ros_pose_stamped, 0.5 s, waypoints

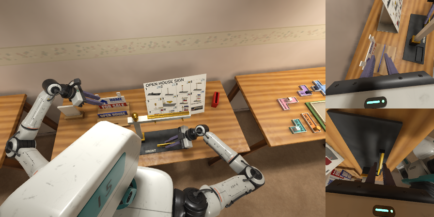R 356 -140 58, -17 68 -71, -97 -25 0, 21. L 515 297 240, 32 -43 -85, -80 -60 0, 35. Base. Camera 67 -122 1008, 50 4 -87, 11 -99 2
right_pose: {position: {x: 0.3565, y: -0.1398, z: 0.0578}, orientation: {x: -0.731, y: 0.566, z: 0.301, w: 0.235}}
right_gripper: {position: 0.0211}
left_pose: {position: {x: 0.5147, y: 0.2969, z: 0.2397}, orientation: {x: 0.860, y: -0.428, z: 0.247, w: 0.124}}
left_gripper: {position: 0.0353}
base: {forward: 0.0000, left: 0.0000, turn_left: 0.000}

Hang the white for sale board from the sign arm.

right_pose: {position: {x: 0.3486, y: -0.1548, z: 0.1217}, orientation: {x: -0.713, y: 0.578, z: 0.311, w: 0.247}}
left_pose: {position: {x: 0.5894, y: 0.2887, z: 0.2187}, orientation: {x: 0.783, y: -0.563, z: 0.213, w: 0.156}}
base: {forward: -0.0002, left: -0.0001, turn_left: 0.000}
